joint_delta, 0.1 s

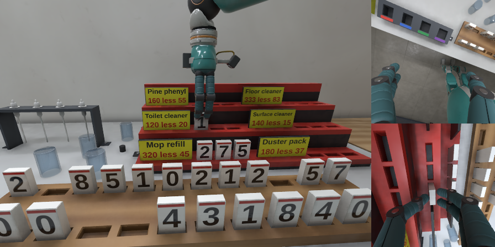R joints 103 56 -90 76 -73 82 57, 554 -213 118, -4 2 -100, -96 29 5, 14, tips 0 -16 145, 12 15 146, -12 15 147. L joints 135 96 -100 115 -61 96 -45, 362 320 295, 0 0 -100, 0 -100 0, 126, tips 0 75 145, 12 -74 147, -12 -74 147. Torso joints 471. Base. Head -21 18. Camera 195 -34 216, 89 -34 -31, -36 -93 0

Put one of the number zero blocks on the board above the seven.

R526501509520511522527510t500495500i500505500m500506500 L500501500500500500500500 B500500500
